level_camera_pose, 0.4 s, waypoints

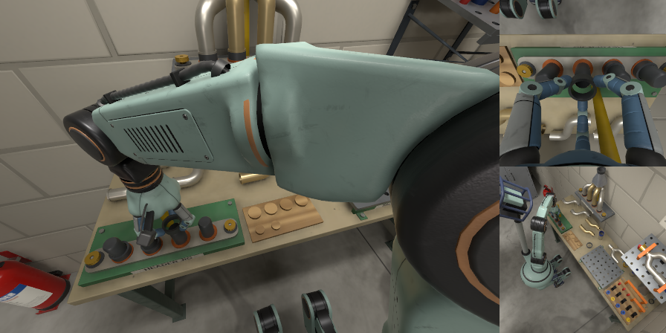R -179 386 206, 0 100 0, -96 0 26, 37, tips 0 -27 146, 23 13 146, -23 13 146. Base. Head -14 45. Camera 1259, 0 70 71, 100 0 0
R455597302500600500404500526037t500500500i500500500m500500500 B500500500 E500500

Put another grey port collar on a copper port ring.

R455599302500600501404500526022t500516493i481489490m520488490
